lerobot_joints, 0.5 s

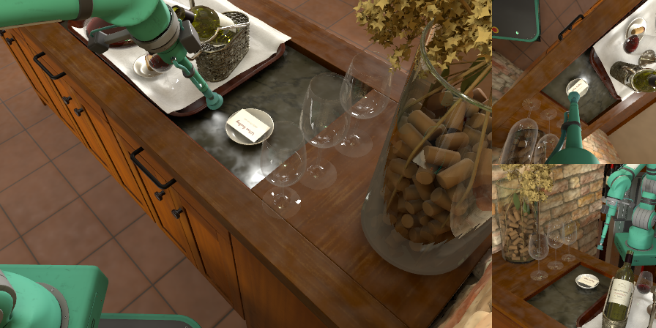R joints 43 -14 21 102 -15 57 19, 431 -340 134, 27 -25 -93, 94 27 21, 40. Torso joints 501. Camera -121 -445 680, 59 6 -80, 3 -100 -5
{"j1.pos": 42.5, "j2.pos": -14.2, "j3.pos": 21.2, "j4.pos": 102.3, "j5.pos": -15.3, "j6.pos": 57.0, "j7.pos": 18.5, "grip.pos": 100, "t1.pos": 500.9}

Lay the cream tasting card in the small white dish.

{"done": true}
